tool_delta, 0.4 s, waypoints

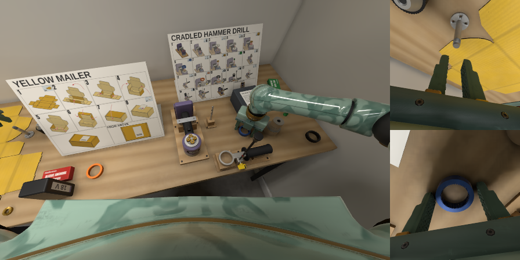R 222 545 321, 0 100 0, 85 0 -52, 63. L -745 452 307, -28 91 31, -73 1 -68, 20. Base. Camera 557, 0 86 51, 100 0 0

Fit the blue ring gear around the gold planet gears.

R500500499501499498460 L500500500500501500500 B500500500
